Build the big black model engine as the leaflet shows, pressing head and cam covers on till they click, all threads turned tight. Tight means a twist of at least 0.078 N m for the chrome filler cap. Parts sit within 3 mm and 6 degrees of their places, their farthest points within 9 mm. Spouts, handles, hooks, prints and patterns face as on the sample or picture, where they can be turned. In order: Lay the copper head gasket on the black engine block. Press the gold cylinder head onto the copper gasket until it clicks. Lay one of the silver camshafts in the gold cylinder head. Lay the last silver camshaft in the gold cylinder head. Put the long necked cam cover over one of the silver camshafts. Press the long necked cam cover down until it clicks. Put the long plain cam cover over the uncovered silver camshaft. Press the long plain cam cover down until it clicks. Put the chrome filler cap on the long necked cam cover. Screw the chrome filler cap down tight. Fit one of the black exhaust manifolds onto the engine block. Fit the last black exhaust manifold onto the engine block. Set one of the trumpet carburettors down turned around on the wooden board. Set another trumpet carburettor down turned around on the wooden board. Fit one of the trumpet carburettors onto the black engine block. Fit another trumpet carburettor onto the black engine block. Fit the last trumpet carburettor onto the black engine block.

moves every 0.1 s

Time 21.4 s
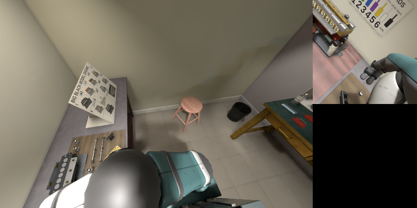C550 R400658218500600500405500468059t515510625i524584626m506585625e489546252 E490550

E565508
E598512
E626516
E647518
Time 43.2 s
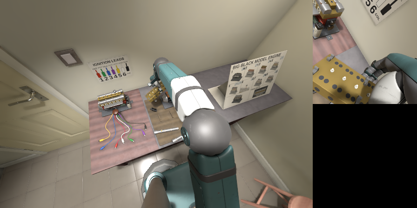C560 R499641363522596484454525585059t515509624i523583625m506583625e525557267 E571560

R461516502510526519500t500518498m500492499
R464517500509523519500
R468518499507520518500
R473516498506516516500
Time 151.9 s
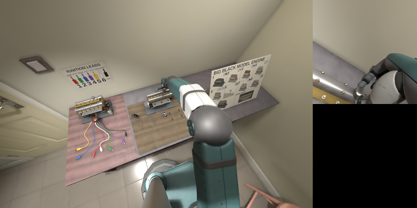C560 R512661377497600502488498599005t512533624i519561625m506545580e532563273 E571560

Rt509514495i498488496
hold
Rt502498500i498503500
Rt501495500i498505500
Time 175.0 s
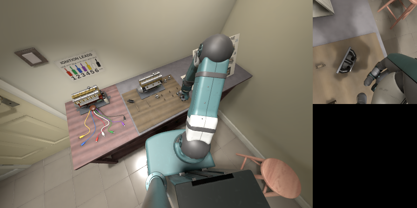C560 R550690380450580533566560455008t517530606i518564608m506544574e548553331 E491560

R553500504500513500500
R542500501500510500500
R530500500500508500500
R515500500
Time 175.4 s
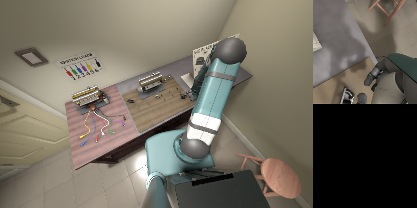C560 R568690381456580541559560446008t517530606i518564608m506544574e557555330 E491560

R505500500
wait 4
R499500500
hold
hold
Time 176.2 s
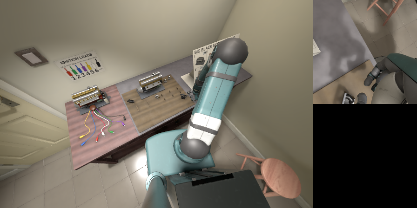C560 R570690381456580541558560445008t517530606i518564608m506544574e558555330 E491560

hold
R495508504500499500500
R490516508500497500500
R488520510500496500500
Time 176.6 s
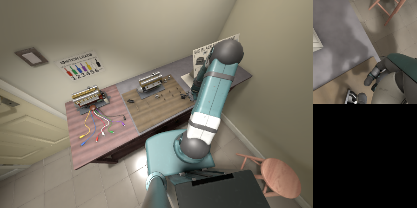C560 R567694383455580540559560447008t517530606i518564608m506544574e558557333 E491560

R489518510500496500500
R491514507
R494510505501498500500
R497506502
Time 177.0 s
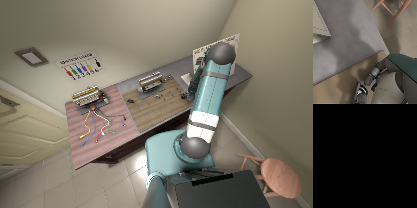C560 R564700386454580538562560449008t517530606i518564608m506544574e556562337 E491560

hold
hold
Rt500505500i500495500
hold
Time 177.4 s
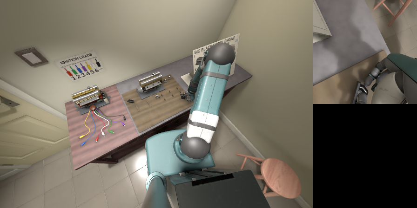C560 R563700386454580539562560449005t517532607i518562608m506544574e556563338 E491560

hold
Ri500495500
Rt500501500i501495500
Rt500496500i501495500
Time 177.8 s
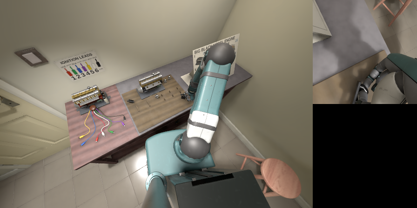C560 R563700386454580539562560449000t517535607i519557608m506544574e556563338 E491560

Rt500498499i500499499
Rt500501499i500499499m500500499
Rt500502499m500500497
Rt500502499i500499499
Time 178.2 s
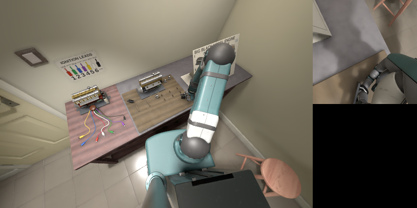C560 R563700386454580539562560449001t517534606i519556608m506544572e556563338 E491560

Ri500498499m500500497
Rm500500497
hold
R500499500
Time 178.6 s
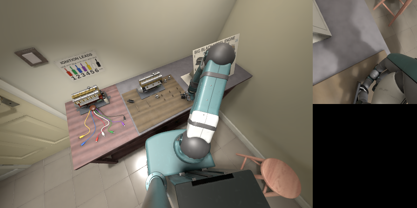C560 R563700386454580539562560449000t517534606i519556608m506544569e556563338 E491560

R500495500
R500490500
R499482502500497500500
R497474504500493500500
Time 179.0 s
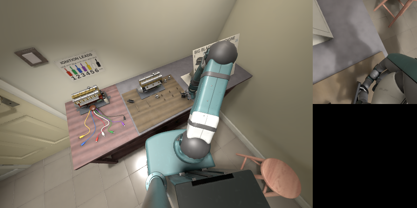C560 R563695386453580537563560451000t517534606i519556608m506544569e556560336 E491560

R492468511500483500500
R487466517500474500500
R484465521500468500500
R483465522500465500500
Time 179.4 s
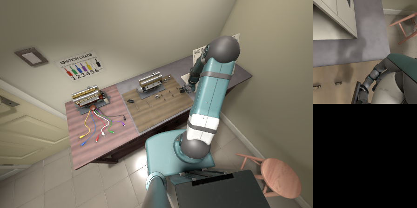C560 R557680392442580517577560478000t517534606i519556608m506544569e552554331 E491560

R482467522500465500500
R481470521500465500500
R480472521500465500500
R479474520500465500500
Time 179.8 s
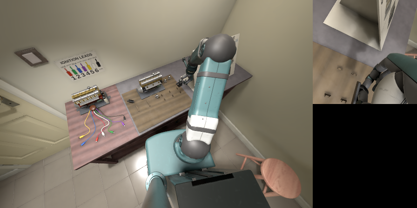C560 R549668400441580487578560518000t517534606i519556608m506544569e548552331 E491560

R478477519500465500500
R477479519500465500500
R477481518500465500500
R476483517500465500500
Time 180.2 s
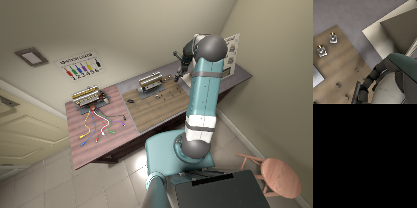C560 R540659406456580460559560554000t517534606i519556608m506544569e543554333 E491560

R475485517500465500500
R474486516501465500500
R473489515501465500500
R473490514500465500500
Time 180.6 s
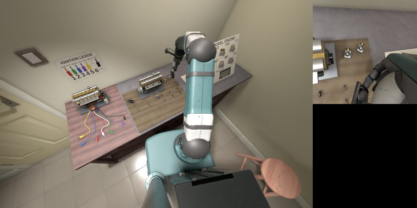C560 R530654412481580444525560576000t517534606i519556608m506544569e537558337 E491560

R473492514500465500500
R472493513500464500500
R472493512500464500500
R471494511500465500500
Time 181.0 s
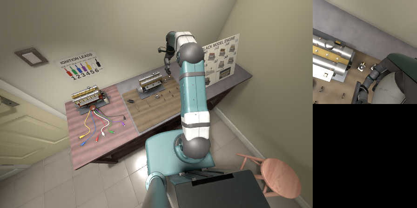C560 R520651418512580441484560579000t517534606i519556608m506544569e531565341 E491560

R471495510500465500500
R471496509500465500500
R470496508501465500500
R470497507501465500500
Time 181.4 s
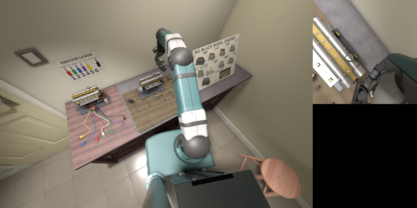C560 R508649422539580455448559561000t517534606i519556608m506544569e523571344 E491560

R470498507500465500500
R470498507500465500500
R469499506500465500500
R469500505500464500500
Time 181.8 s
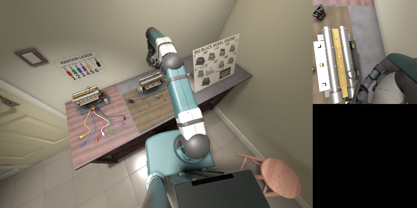C560 R496648426556580480425560528000t517534606i519556608m506544569e516579346 E491560

R470505504500465500500
R472511504500467500500
R480525502500476500500
R489536501500487500500
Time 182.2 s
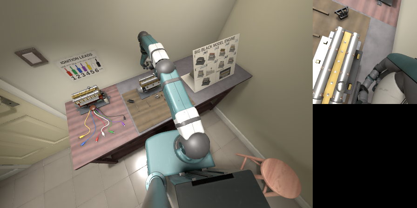C560 R486656428560580504420560496000t517534606i519556608m506544569e509587347 E491560

R496538500500495500500
R500532500
R501518500
hold
